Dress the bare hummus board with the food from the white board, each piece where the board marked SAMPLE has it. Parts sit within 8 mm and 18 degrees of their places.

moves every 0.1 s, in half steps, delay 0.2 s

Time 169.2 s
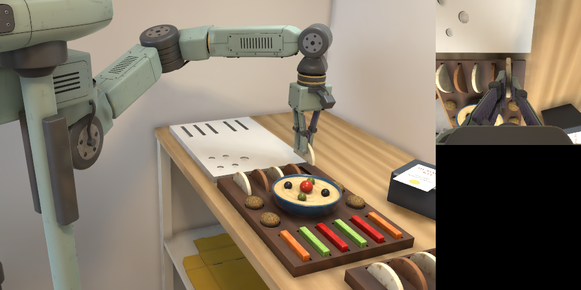C522 R556608509499600501593501537008e469555533

R503514495
hold
hold
R500502500
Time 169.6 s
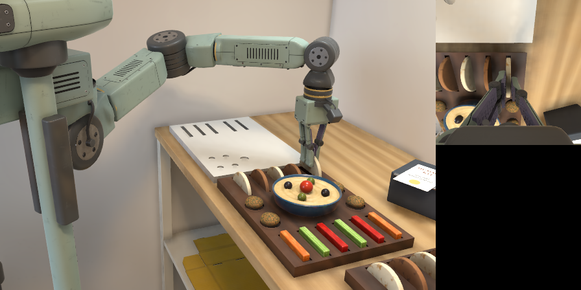C522 R557612507500600500593500537008e471557533

R499506502
R499510502
R500510500
R500510500
R500510500
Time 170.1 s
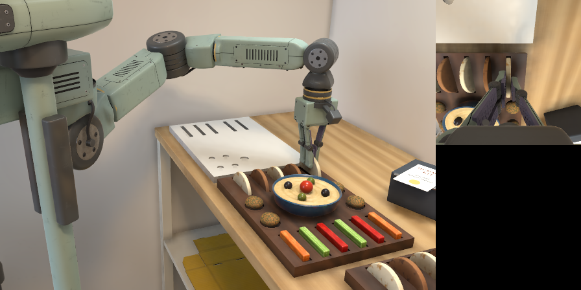C522 R557613507500600500593500537008e471558533

R500512500
R500512500
R500510500
R500506500
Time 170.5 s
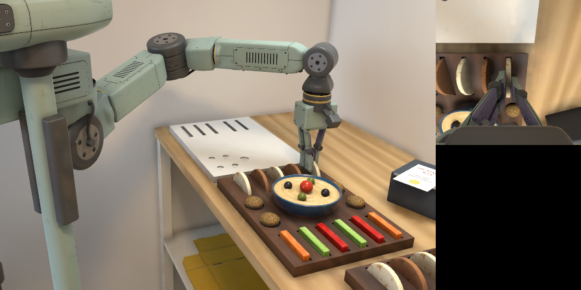C522 R557616507500600500593500537008e471559534

hold
hold
R500500500500500500508
hold
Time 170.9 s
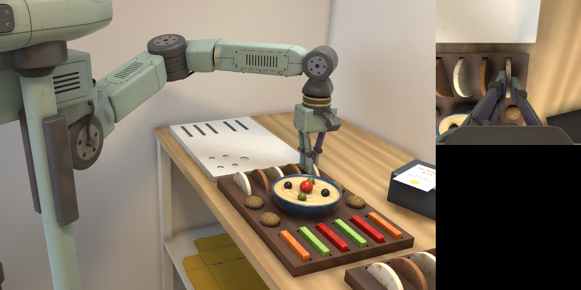C522 R557617507500600500593500537008e471560534

hold
hold
hold
hold
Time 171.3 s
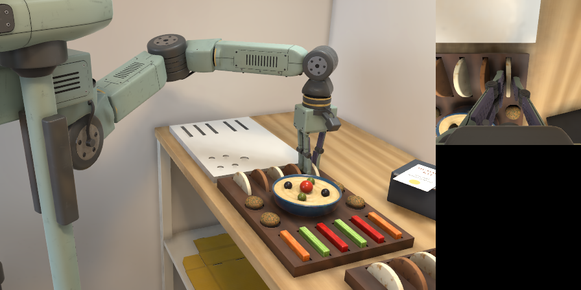C522 R557617507500600500593500537017e471560534

R500486500
R500466500
R499438497
R498416492500500500540
R495404478500500500540
